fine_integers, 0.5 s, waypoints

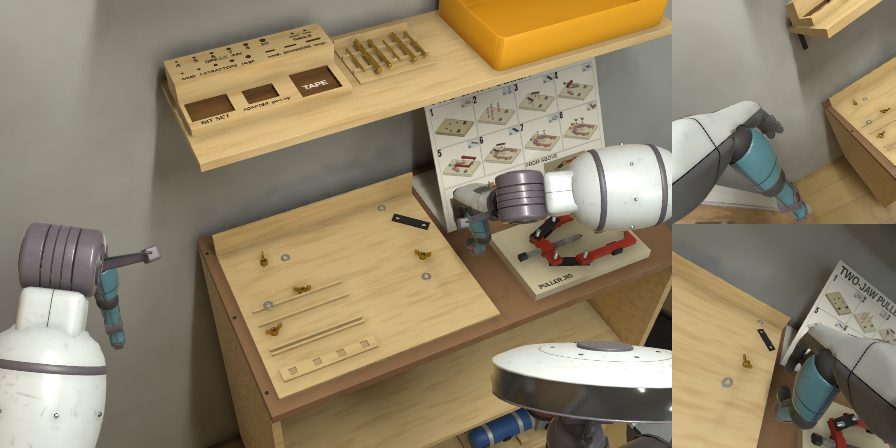R 714 -186 80, 3 1 -100, 99 -15 3, 14, tips 24 34 133, 26 82 135, 9 54 92. L 643 495 317, 0 0 -100, -100 0 0, 119, tips 22 14 152, 30 -130 154, 6 -130 154. Base. Camera -136 444 1195, 64 -26 -72, -40 -92 -2
71415,-18638,7970,23730,20437,435,1361,2411,3408,13335,2567,8178,13548,885,5440,9249,64335,49490,31730,22215,-22182,-43,11900,2152,1358,15193,2991,-12963,15359,582,-13016,15446,0,0,0

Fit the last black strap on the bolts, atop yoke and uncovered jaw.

77037,-11258,7916,26855,15660,344,1334,2418,3384,13337,2549,8179,13540,886,5443,9263,64357,49519,31707,22209,-22182,-16,11900,2152,1358,15193,2991,-12963,15359,582,-13016,15447,-4,11,3
